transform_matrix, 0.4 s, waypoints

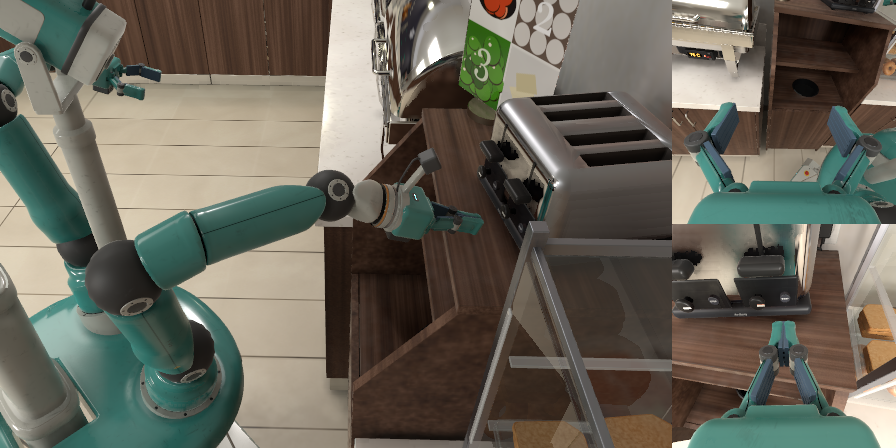R 437 -493 1310, 77 -53 -34, -57 -82 0, 0. L 334 292 1286, 62 -73 -27, -74 -67 10, 96. Camera -168 -827 1872, 52 55 -65, 72 -69 0
right matrix: 0.280 -0.568 0.774 0.437 -0.196 -0.823 -0.534 -0.493 0.940 -0.002 -0.342 1.310; gripper: 0.000
left matrix: 0.254 -0.738 0.625 0.334 -0.138 -0.667 -0.732 0.292 0.957 0.099 -0.271 1.286; gripper: 0.096

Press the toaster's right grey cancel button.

right matrix: 0.280 -0.568 0.774 0.462 -0.196 -0.823 -0.533 -0.514 0.940 -0.003 -0.342 1.291
left matrix: 0.253 -0.738 0.625 0.334 -0.138 -0.667 -0.732 0.292 0.957 0.099 -0.271 1.286
